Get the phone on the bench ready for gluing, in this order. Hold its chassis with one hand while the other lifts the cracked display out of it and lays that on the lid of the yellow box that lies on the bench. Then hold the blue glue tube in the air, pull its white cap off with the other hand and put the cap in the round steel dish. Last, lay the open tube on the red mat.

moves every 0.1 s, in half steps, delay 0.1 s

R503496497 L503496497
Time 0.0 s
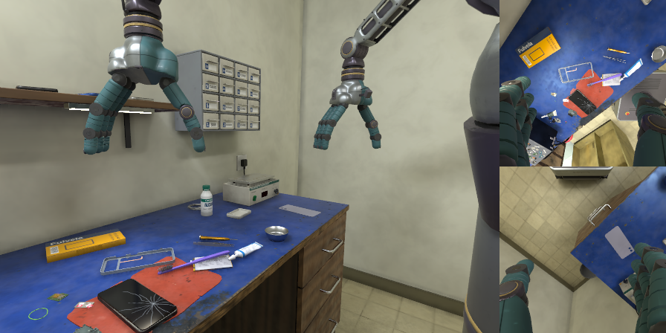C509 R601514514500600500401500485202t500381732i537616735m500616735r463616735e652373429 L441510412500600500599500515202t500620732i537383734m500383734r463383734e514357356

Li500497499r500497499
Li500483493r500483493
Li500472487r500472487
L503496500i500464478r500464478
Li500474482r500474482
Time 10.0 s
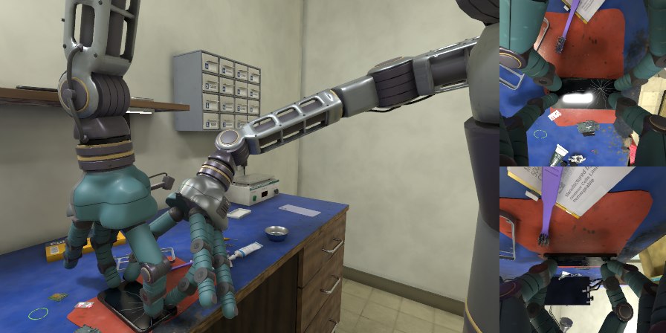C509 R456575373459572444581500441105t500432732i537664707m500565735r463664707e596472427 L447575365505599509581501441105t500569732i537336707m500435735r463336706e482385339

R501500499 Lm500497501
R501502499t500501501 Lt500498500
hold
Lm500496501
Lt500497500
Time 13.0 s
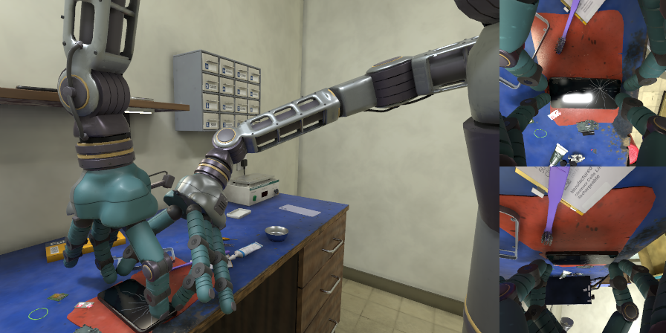C509 R455574374460572443581499441153t500408732i537664707m500589735r463664707e595471426 L447574365506599509581501441136t500583732i537336707m500419735r463336706e483385338

hold
R500496500
R501506499 L503500497
R501514499 L503504497
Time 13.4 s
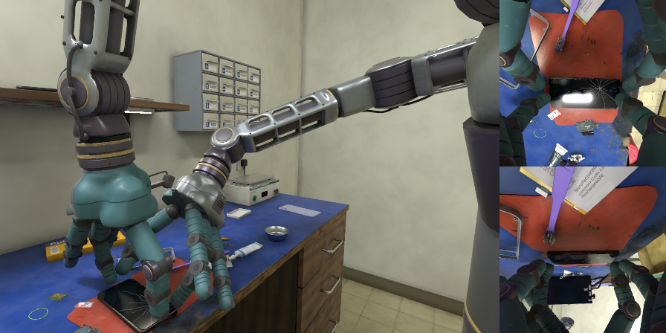C509 R454574375461572442581497442154t500408732i537664707m500589735r463664707e594472425 L447574365506599509581501441136t500583732i537336707m500419735r463336706e483385338

R501514499 L501504499
L501500499501500501500
R503498497
hold
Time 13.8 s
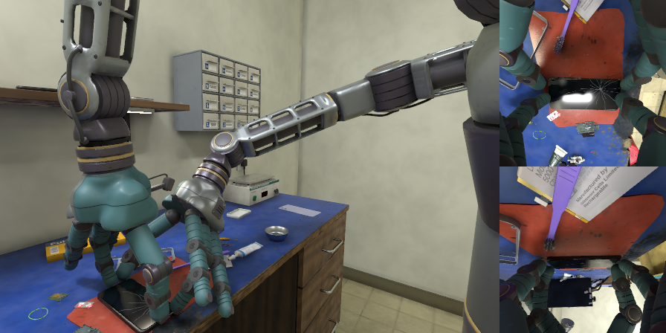C509 R454577375461571442581497442154t500408732i537664707m500589735r463664707e593474424 L447576365505599509581501441136t500583732i537336707m500419735r463336706e482385338

hold
hold
Rt500509500m500495500 Lt500491500m500505500
Rt500514500m500490500 Lt500485500m500510500
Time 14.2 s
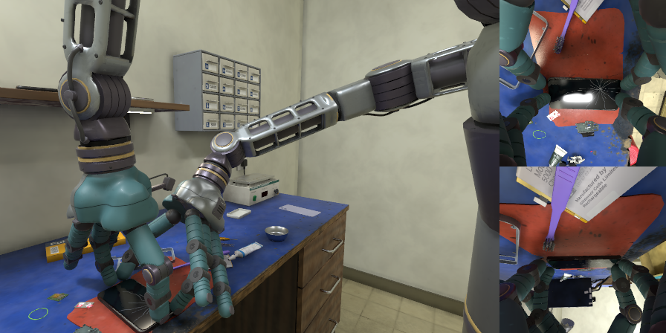C509 R454577375461572442581498441153t500408732i537664707m500589735r463664707e594474424 L447575365505599510581501441136t500583732i537336707m500419735r463336706e482385338

Rt500513500m500489500 Lt500487500m500511500
Rt500496500m500488500 Lt500505500m500511500
Rt500495500i500499500m500499500r500499500 Lt500503500i500503502m500502500r500503503
Rt500497500i500496503m500498500r500496503 Li500509507r500507506
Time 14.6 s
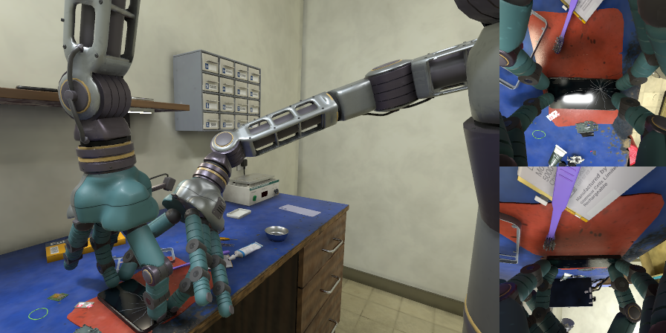C509 R454577375460572442581498442138t500414732i537664707m500581735r463664707e594474424 L447575365505599510581502441120t500577732i537337707m500429735r463336706e482385338

Ri500495504r500495505 Lt500497500i500510508m500503500r500507506
Ri500498502r500498502 Li500508506r500506505
Ri500500499r500499501 Lt500497500i500507506r500507505
Ri500501499 Li500507505r500507505
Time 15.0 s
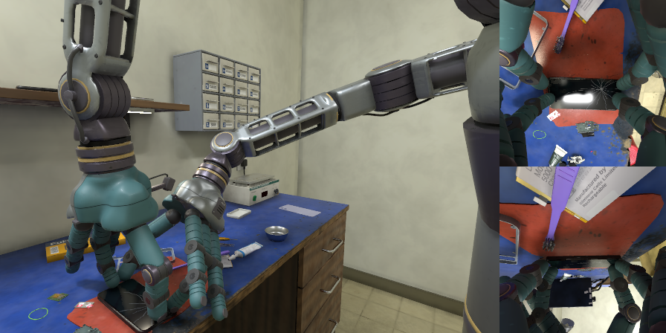C509 R454577375461572442581497441140t500413732i537653716m500581734r463656714e593474424 L447575365505599510581501441120t500576732i537347715m500428735r463343713e482385338

Rt500504500m500494500r500498502 Lt500497500i500506504m500504500r500506505
Li500504503r500506504
Lr500504503
Ri500504497 Lr500501500
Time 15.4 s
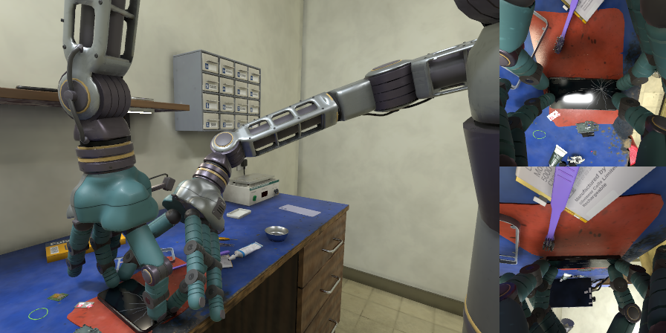C509 R454577375461572442581498442138t500414732i537650719m500581734r463654716e594474424 L447575365505599510581501441120t500576732i537354720m500428735r463353720e482385338

Rr500499501 Lt500498500r500502501
Li500501500
hold
hold
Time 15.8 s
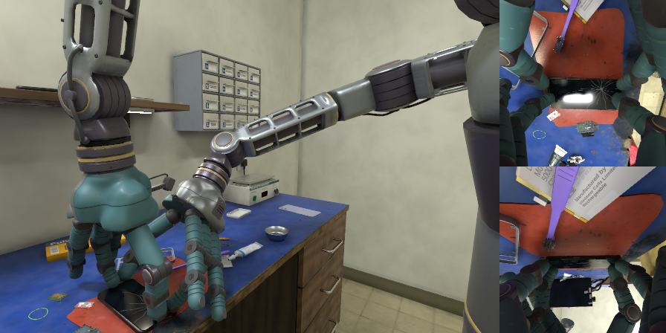C509 R454577375461572442581498442138t500414732i537652717m500581734r463653716e594474424 L447575365505599510581501441120t500576732i537355721m500428735r463354721e482385338

Rt500503501i500500499m500493501 L503496500t500497500i500501501m500506500r500502501
Ri500499501r500499501 L503494500i500503502r500503502
Rm500493500r500498501 L501492499i500504503r500504503
Ri500502499r500498501 L500492497i500504502r500504502
